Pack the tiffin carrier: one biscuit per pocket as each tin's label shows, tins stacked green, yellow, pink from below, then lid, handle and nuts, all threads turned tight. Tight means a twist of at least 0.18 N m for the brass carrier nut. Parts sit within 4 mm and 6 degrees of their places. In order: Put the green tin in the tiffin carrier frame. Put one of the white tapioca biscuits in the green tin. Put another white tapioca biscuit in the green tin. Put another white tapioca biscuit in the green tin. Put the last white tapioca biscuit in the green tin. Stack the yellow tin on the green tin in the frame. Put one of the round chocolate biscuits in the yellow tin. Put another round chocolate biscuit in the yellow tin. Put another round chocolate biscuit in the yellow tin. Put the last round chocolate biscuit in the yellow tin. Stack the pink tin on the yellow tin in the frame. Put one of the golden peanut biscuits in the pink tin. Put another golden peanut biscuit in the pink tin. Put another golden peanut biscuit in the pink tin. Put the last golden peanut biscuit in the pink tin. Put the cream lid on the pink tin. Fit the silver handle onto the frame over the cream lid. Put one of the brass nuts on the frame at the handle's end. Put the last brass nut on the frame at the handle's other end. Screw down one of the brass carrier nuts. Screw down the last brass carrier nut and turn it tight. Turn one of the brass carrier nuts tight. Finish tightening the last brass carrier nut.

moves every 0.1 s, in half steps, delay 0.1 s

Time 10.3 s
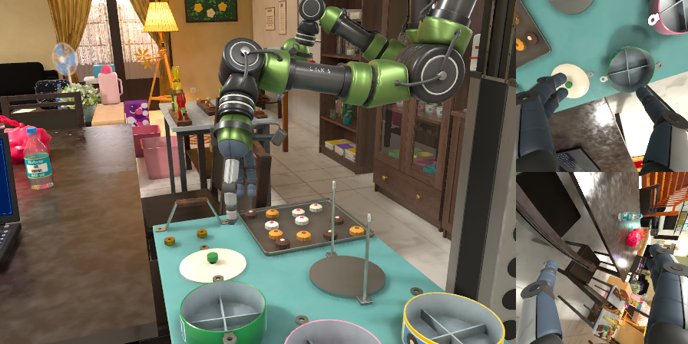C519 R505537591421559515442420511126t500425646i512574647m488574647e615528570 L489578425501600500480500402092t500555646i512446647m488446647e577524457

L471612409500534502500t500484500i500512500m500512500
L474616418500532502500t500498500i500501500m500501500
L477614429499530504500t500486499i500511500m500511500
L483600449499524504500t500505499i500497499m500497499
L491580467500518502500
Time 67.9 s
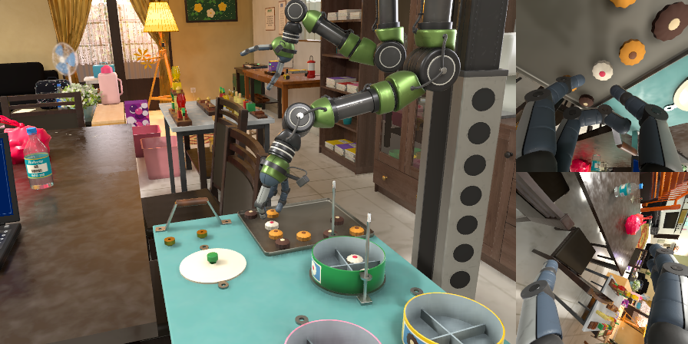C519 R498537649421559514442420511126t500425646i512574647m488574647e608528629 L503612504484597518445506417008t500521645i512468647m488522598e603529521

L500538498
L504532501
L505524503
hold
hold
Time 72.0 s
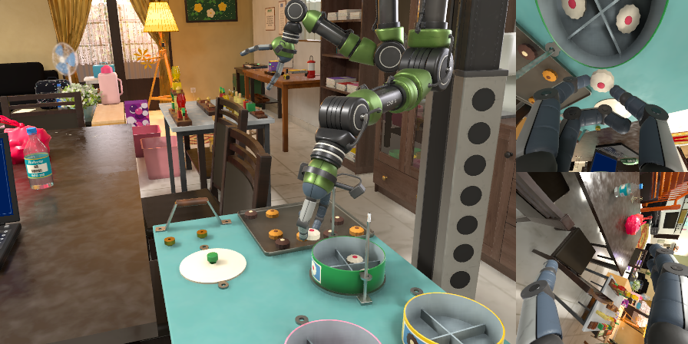C519 R498537649421559514442420510126t500425646i512574647m488574647e608528629 L526598450481597516459507409004t500520644i512476648m488522598e601529521

L547528511
L525526508
hold
L504508501
hold
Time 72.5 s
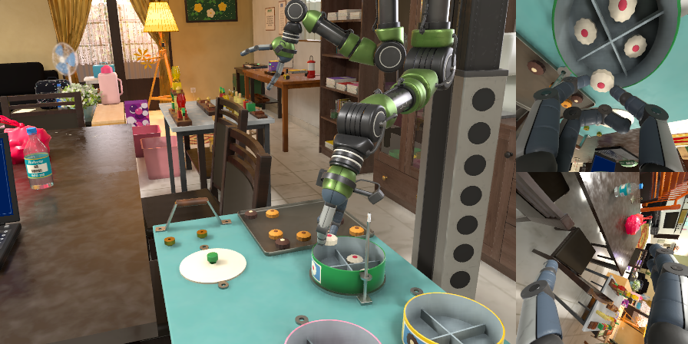C519 R498537649421559514442420511126t500425646i512574647m488574647e608528629 L531602452481597515460506409004t500520644i512476648m488522598e604528524

hold
hold
L504512501
L504528499
L504548499
L502560498
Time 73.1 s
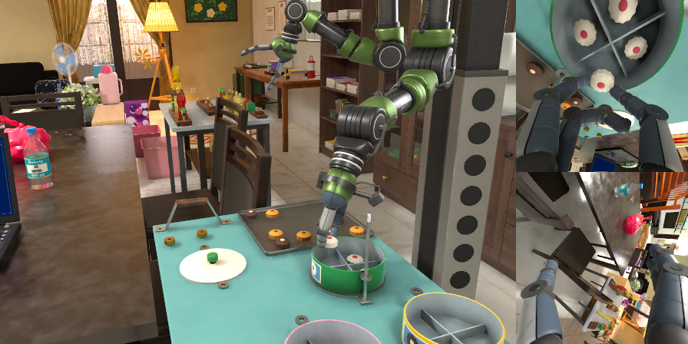C519 R498537649421559514442420511126t500425646i512574647m488574647e608528629 L531605452481597515460506409004t500520644i512476648m488522598e603529523

L502560500
L504550501
L504532501
hold
L502506500
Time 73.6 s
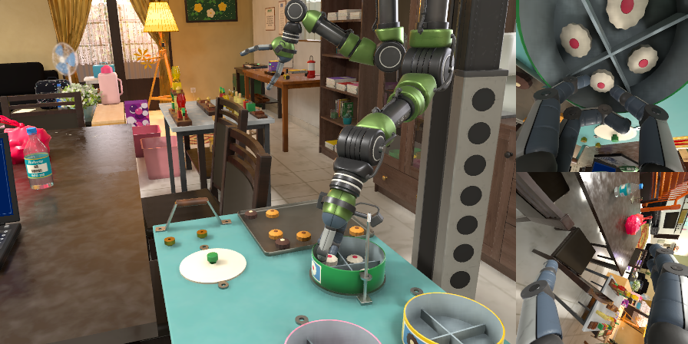C519 R498537649421559514442420510126t500425646i512574647m488574647e608528629 L532615451481597515460507409004t500520644i512476648m488522598e601529521

hold
hold
hold
Lt500502502i500498500
Li500496500
Lt500502502i500495500
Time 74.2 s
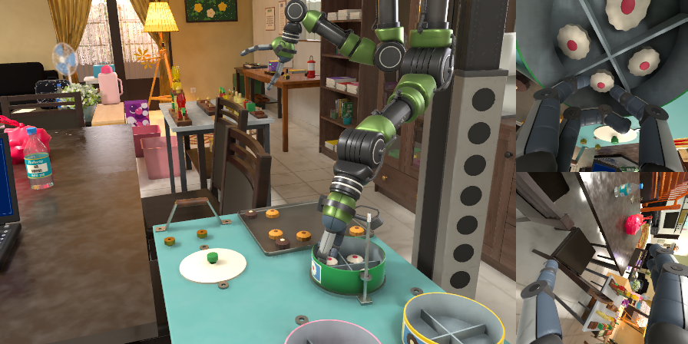C519 R498537649421559514442420510126t500425646i512574647m488574647e608528629 L532615451481597515460506409005t500521646i512475648m488522598e601529521

Li500497500
Li500501500
Li500503500
Lt500499499i500505500
Lt500499498i500502500
Lt500500498
Lt500500499i500499500
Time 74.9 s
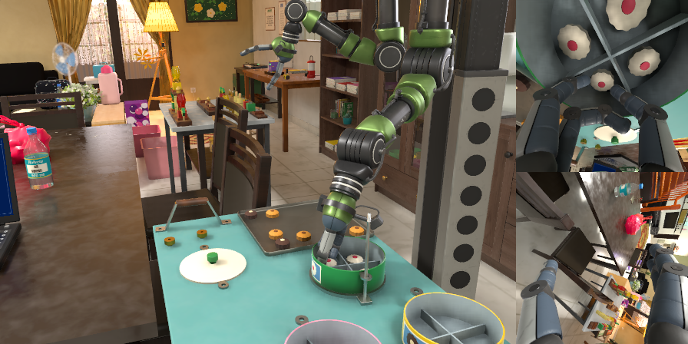C519 R498537649421559514442420510126t500425646i512574647m488574647e608528629 L532615451481597515460506409005t500521645i512475648m488522598e601529521

hold
Lt500500501i500499500
Li500499499
Li500498499
L502496500
L502484500
L502470500
L502448500
L502436500
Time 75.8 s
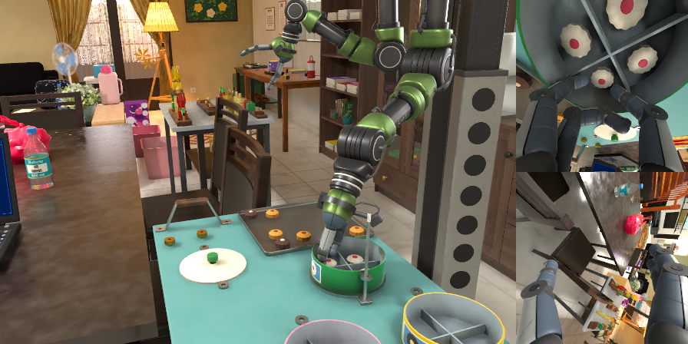C519 R498537649421559514442420510126t500425646i512574647m488574647e608528629 L532612451481597515460506409007t500521646i512472647m488522598e602529522

L502436500
L502446502
L502464502
hold
L502490500
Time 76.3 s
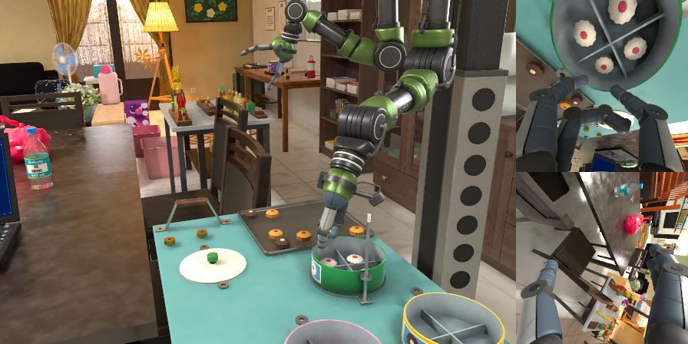C519 R498537649421559514442420510126t500425646i512574647m488574647e608528629 L532603452481597515460506409007t500521646i512472647m488522598e604528524

hold
hold
hold
L516496493
L528492486
L539490480
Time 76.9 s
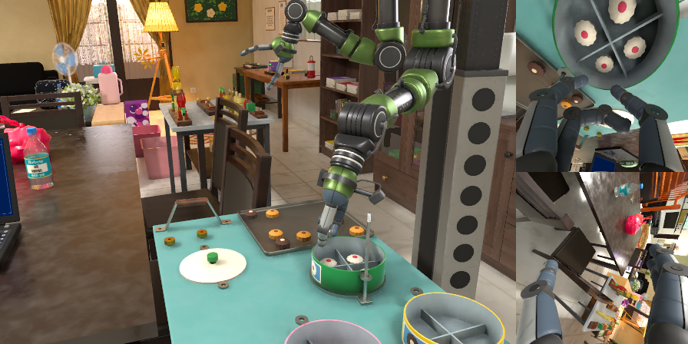C519 R498537649421559514442420510126t500425646i512574647m488574647e608528629 L532602451481597515460506409007t500521646i512472647m488522598e604528524

L539490480
L530494484
L518496492
hold
hold
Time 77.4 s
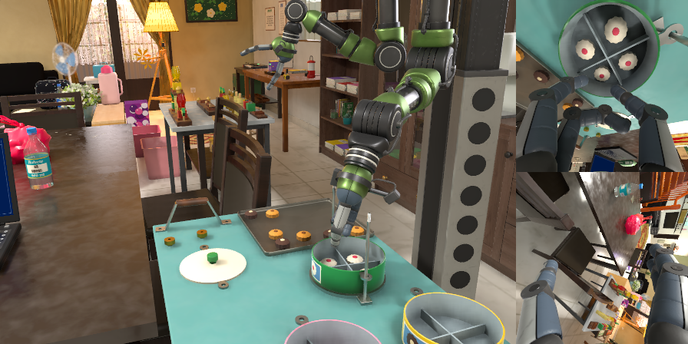C519 R498537649421559514442420510126t500425646i512574647m488574647e608528629 L538601448481597515460506409007t500521646i512472647m488522598e604528525

hold
L519492506498492500500t500505500i500503499m500490523
L537486510498486498500t500513500i500494500m500447549
L564478508497474495500t500521500i500485500m500447542
L580472498495464495500t500525500i500477500m500450523
L589476479495458493500m500464505
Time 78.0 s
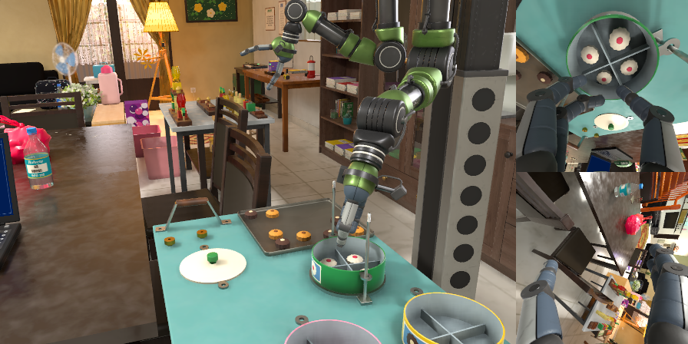C519 R498537649421559514442420510126t500425646i512574647m488574647e608528629 L543599449481597513468506406049t500537646i512464647m488478644e607528530

L585480460495454493500
L573488441496452491500
L561494430496452491500
L552498424498450489500
L547500420498450489500
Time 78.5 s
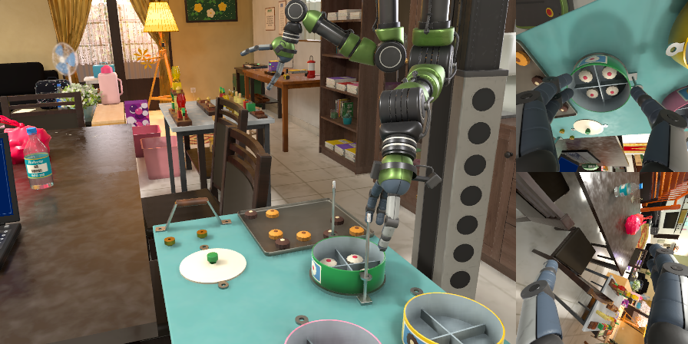C519 R498537649421559514442420511126t500425646i512574647m488574647e608528629 L558596440483598505498504400083t500551646i512450647m488450647e606528530

L541502419498450489500
L537502418498452489500
L533504417498452489500
L530504414498452489500
L528506412500450490500
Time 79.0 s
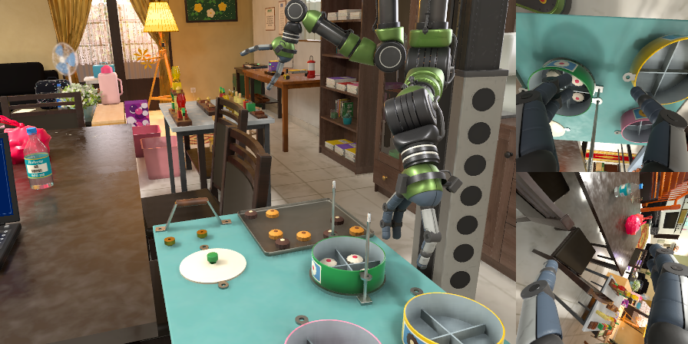C519 R498537649421559514442420510126t500425646i512574647m488574647e608528629 L566597424489599500530503405083t500551646i512450647m488450647e600529518

L524508411500450490500
L523510407502450490500
L524514405502452490500
L524520405502452490500
L523528409502456490500
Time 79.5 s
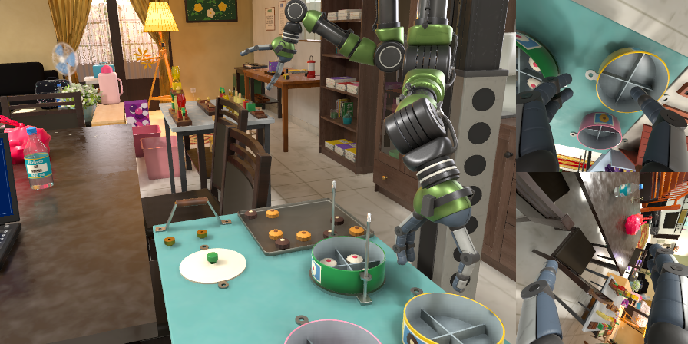C519 R498537649421559514442420510126t500425646i512574647m488574647e608528629 L570599407495600499559502419083t500551646i512450647m488450647e593525498

L518534428502462492500
L513536452501472494500
L510528476501482496500
hold
hold
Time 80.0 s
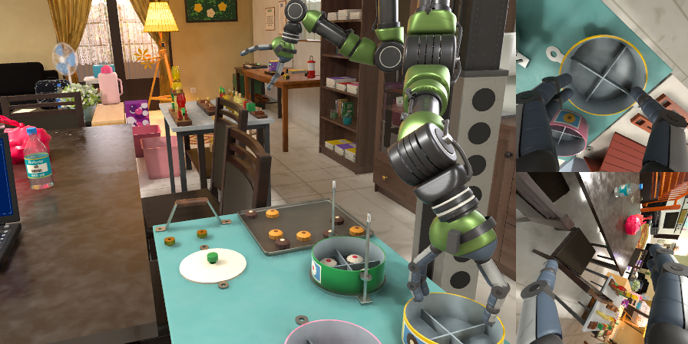C519 R498537648421559514442420510126t500425646i512574647m488574647e608528629 L573606395500600500575500434083t500551646i512450647m488450647e588520483

hold
hold
hold
L500518502
L498536502
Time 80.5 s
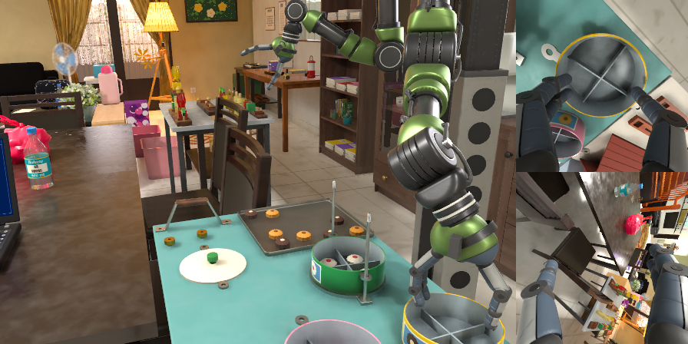C519 R498537649421559514442420510126t500425646i512574647m488574647e608528629 L573606395500600500576499435083t500551646i512450647m488450647e587519482

L500550502
L500550502
L502536502500500502500
hold
hold
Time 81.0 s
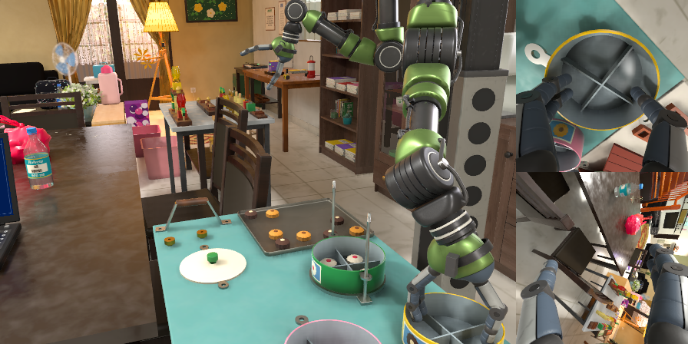C519 R498537648421559514442420510126t500425646i512574647m488574647e608528629 L573614395500600500576500434083t500551646i512450647m488450647e585517477

L502500502
hold
hold
L502498500t500505500i500495500m500495500
L504498499t500508500i500492500m500492500
hold
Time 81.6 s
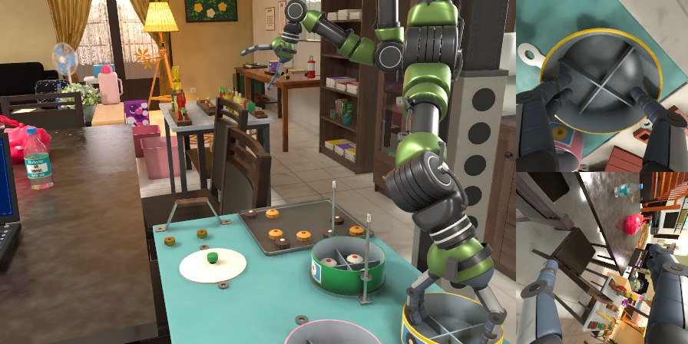C519 R498537649421559514442420510126t500425646i512574647m488574647e608528629 L573615395500600500576500434088t500553646i512448647m488448647e585516477

Lt500507499i500494499m500493499
L504498501t500508499i500494499m500493499
Lt500509498i500493499m500492499
Lt500510498i500492499m500491499
Lt500511497i500491498
Lt500512497i500491498m500490498
Lt500514497i500490498
Lt500515497i500489497m500489497
Lt500516497
L502498502t500517496i500488497m500488497
Lt500517496i500487497m500487497
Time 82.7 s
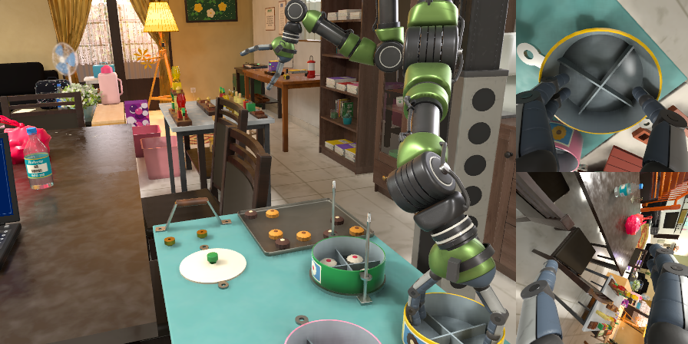C519 R498537649421559514442420510126t500425646i512574647m488574647e608528629 L573615395500600500576500434091t500555646i512447648m488446648e585516477

Lt500518495i500486496m500486496
Lt500519495i500485496m500485496
Lt500520495i500484496m500484496
Lt500521495i500483496m500483496
Lt500522494i500482495m500482495
Lt500522494i500481495m500481495
L503488505t500523493i500480494
L503468507t500524493m500480494
L501446523500502500500t500525493i500479494m500479494
L501424549t500526492i500478494m500478494
L499416584500504500500i500477493m500477493
L499414611500506500500t500527491i500476493
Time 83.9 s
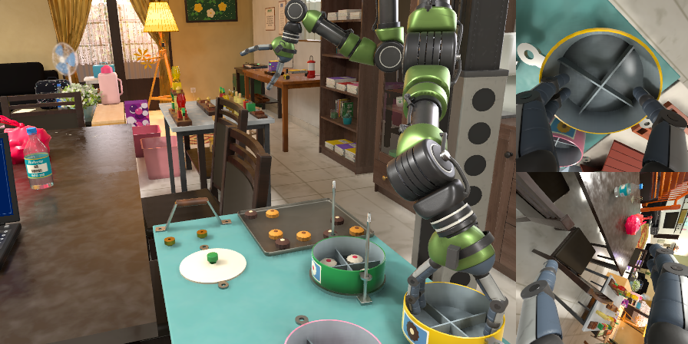C519 R498537648421559514442420510126t500425646i512574647m488574647e608528629 L573608398500600500575500434091t500555646i512446648m488446648e589522489

L498418627500508500500t500528491m500476493
L498424633500508500500t500529490i500475492m500475492
L496428634502508502500t500530490i500474492
L492430636502508502500t500531489m500474491
L478428632i500473491
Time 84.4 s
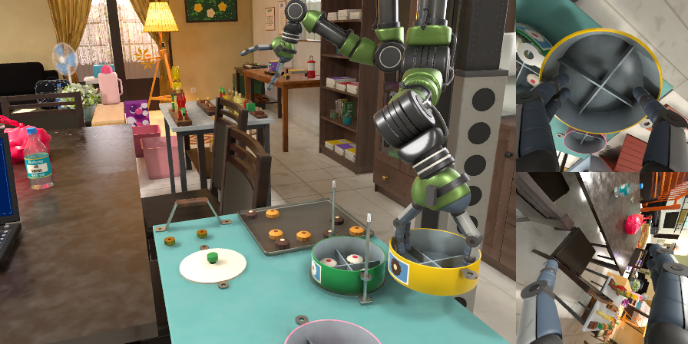C519 R498537649421559514442420510126t500425646i512574647m488574647e608528629 L572593422500600499572500430091t500555646i512446648m488446648e598528514

L463428627500508500500t500532489i500473491m500473491
L438428609t500533488i500472490
L411434584500508500500m500472490
L387446554502506500500i500471490m500471490
L372464528502506500500i500470490
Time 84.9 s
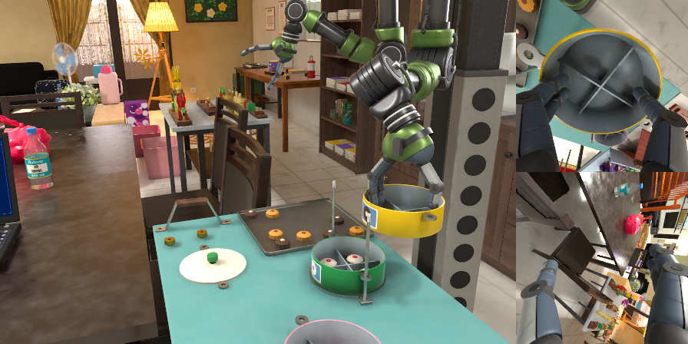C519 R498537649421559514442420511126t500425646i512574647m488574647e608528629 L564581442500600499569499428091t500554646i512446648m488446648e604528524

L382486512502506500500t500534488i500470489m500470489
L411508504i500470489
L444518502t500535488i500469489m500469489
hold
Li500469488m500468488
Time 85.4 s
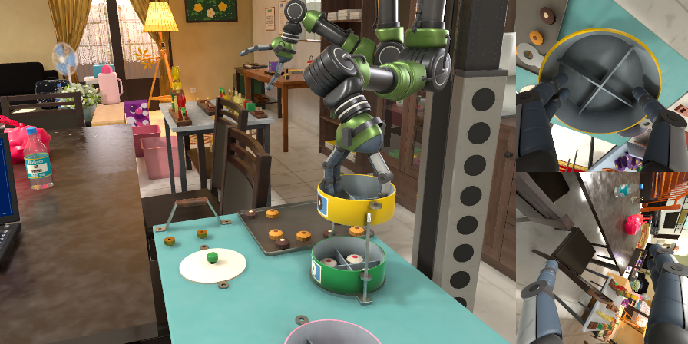C519 R498537648421559514441420510126t500425646i512574647m488574647e608528629 L543579445500600500566500425092t500554646i512445648m488445647e596528516

Lt500536487i500469488
L500500500500500502500i500468488m500468488
hold
Li500468487m500467487
L502498500i500468487
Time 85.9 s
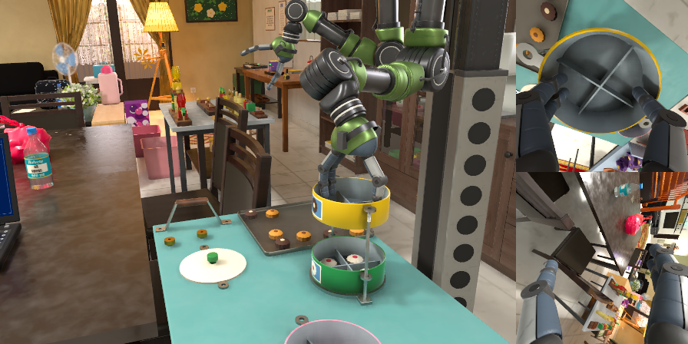C519 R498537649421559514442420510126t500425646i512574647m488574647e608528629 L542580445499600500566500425092t500554647i512444648m488444647e596528516

Lt500537487
Li500467487m500467487
L502498502498500500500
L502502502498500498500i500467486m500467486
L502508502m500466486
L502516502
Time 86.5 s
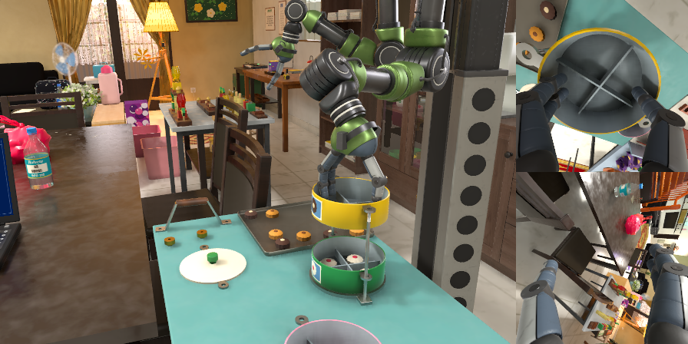C519 R498537649421559514442420510126t500425646i512574647m488574647e608528629 L542580445500600499566499425092t500553647i512443647m488443647e596528516

L502524500
L502532500
L502550500
L502568500
L502578500498500500500
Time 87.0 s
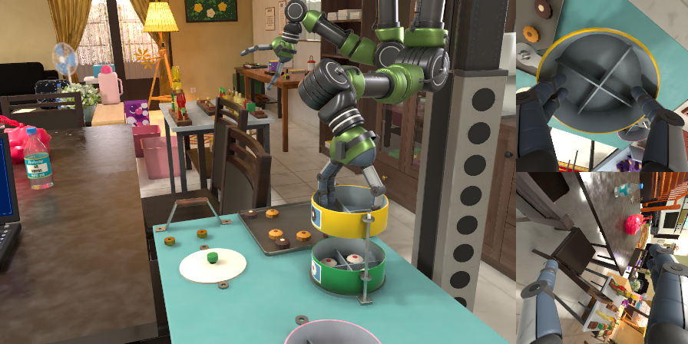C519 R498537649421559514442420510126t500425646i512574647m488574647e608528629 L542585445500600499566499425092t500552647i512443647m488443647e596528516

L502576500i500467487
L502562500
L502544500
hold
hold
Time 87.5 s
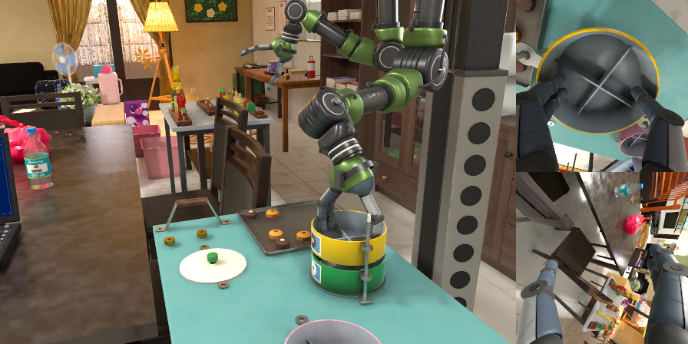C519 R498537649421559514442420510126t500425646i512574647m488574647e608528629 L542600445501600498566498425092t500552647i512442647m488442647e594528515

hold
hold
Lt500534489i500473490m500472490
Lt500495496i500512499m500512499
hold
hold
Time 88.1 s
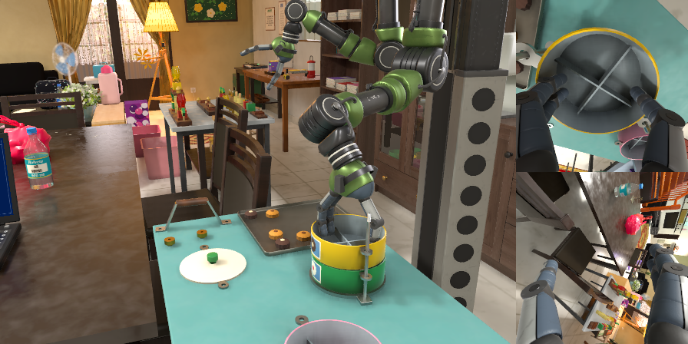C519 R498537649421559514442420510126t500425646i512574647m488574647e608528629 L542600445501600498566498425083t500549645i512449646m488449646e594528515

Lt500497499i500506500m500505500
Lt500499500
Li500501500
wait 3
L502480500t500490502i500509501m500509501
L502462502t500486502i500513501m500513501
L499440506500502500500t500487501i500512500m500512500
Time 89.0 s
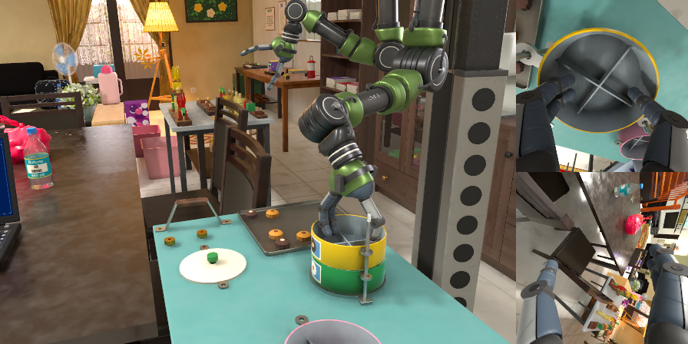C519 R498537649421559514442420510126t500425646i512574647m488574647e608528629 L542599445501600498566498425066t500542645i512458647m488458647e595528515

L495428513500506500500t500499500i500502500m500502500
L477428536502514498500t500491498i500507499m500507499
L461436563503522495500t500496500i500504500m500504500
L443450589504528493500i500505500m500505500
L433464606504534493500t500491499i500508499m500508499
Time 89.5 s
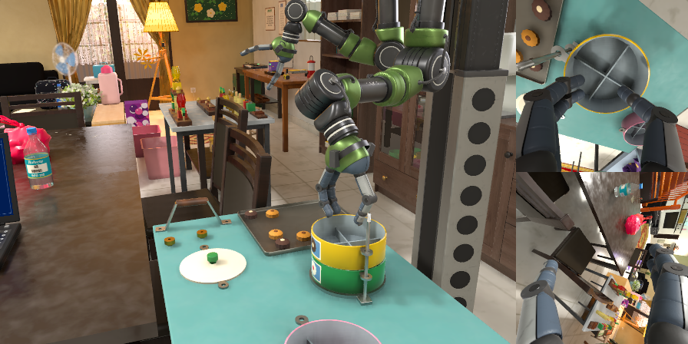C519 R498537649421559514442420510126t500425646i512574647m488574647e608528629 L539587451502600499560498420043t500530645i512469646m488469646e596528517

L427474615504538491500t500500501i500501500m500501500
L424482616504542491500
L424492618502544490500
L424502618502546490500t500502500
L423512620502546490500
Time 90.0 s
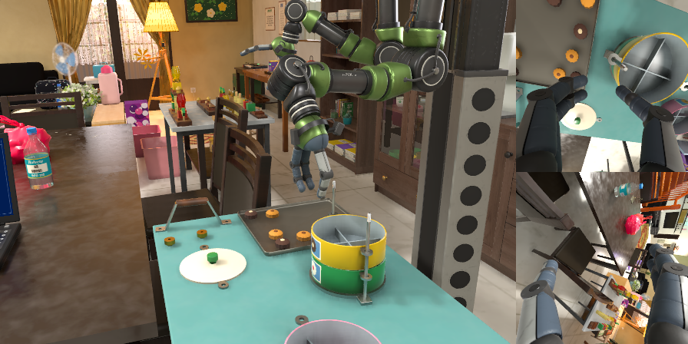C519 R498537649421559514442420510126t500425646i512574647m488574647e608528629 L524583472508600499538496407041t500529646i512471646m488471646e594528518

L424520618502548490500
L424530618502548490500
L426538616500548490500
L427546615500546490500
L428552611500544490500
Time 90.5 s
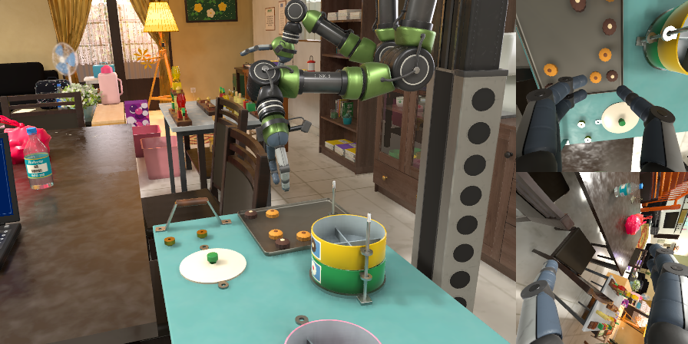C519 R498537649421559514442420511126t500425646i512574647m488574647e608528629 L509588494515599496507495400041t500530646i512471646m488471646e584527520

L430560607500542492500
L433564606498542491500
L438570599497538493500
L445572590497534493500
L458566568499526496500
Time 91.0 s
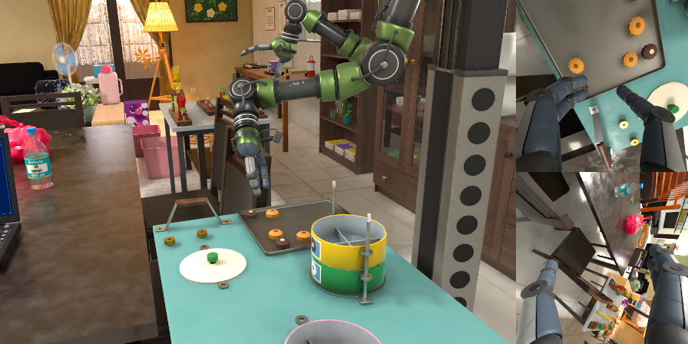C519 R498537649421559514442420511126t500425646i512574647m488574647e609528629 L496600514520597489479493402041t500530646i512471646m488471646e569523526

L473556547500520498500
L486538526
hold
hold
hold
